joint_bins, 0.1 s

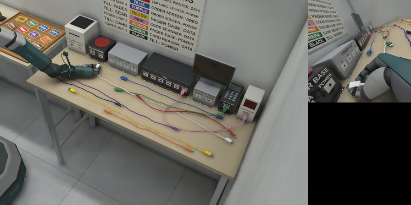R joints -47 83 64 -41 78, 579 601 861, 8 94 -35, 100 -8 0, 4, tips 15 33 124, 16 62 126, 7 44 69. Torso joints 711. Base. Camera 1380 -473 2039, -26 62 -74, 89 44 6

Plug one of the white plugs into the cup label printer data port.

128 128 128 128 128 0 128 129 128 128 128 128 128 128 127 128 128 128 128
